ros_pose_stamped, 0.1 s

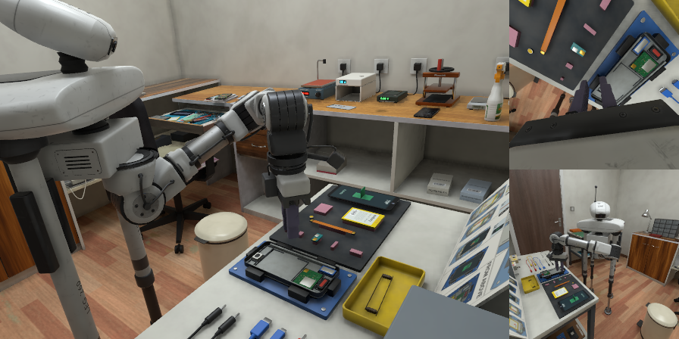R 600 -159 60, 0 0 -100, 23 -97 0, 21. Base. Camera 601 -732 419, -9 92 -38, 99 7 -9
pose: {position: {x: 0.5997, y: -0.1589, z: 0.0602}, orientation: {x: -0.993, y: -0.117, z: 0.002, w: 0.000}}
gripper: {position: 0.0213}
base: {forward: 0.0000, left: 0.0000, turn_left: 0.000}

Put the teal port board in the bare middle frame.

pose: {position: {x: 0.6223, y: -0.1459, z: 0.0602}, orientation: {x: -0.963, y: -0.270, z: 0.002, w: 0.000}}
base: {forward: -0.0001, left: 0.0001, turn_left: 0.000}
